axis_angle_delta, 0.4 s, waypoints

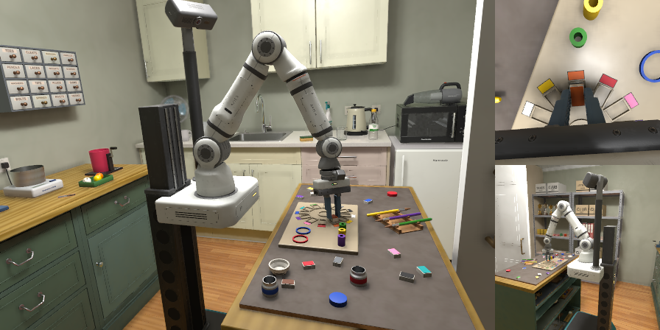R 490 -5 53, 8 -13 -99, -85 -52 0, 19. Base. Camera 586 -1019 486, -35 91 -24, 94 34 -7

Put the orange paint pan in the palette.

position: 0.0 0.0 -0.8; rotation: 0.26 -0.10 0.96 0.3; gripper: 1.7
base: 0.1 0.0 -0.1
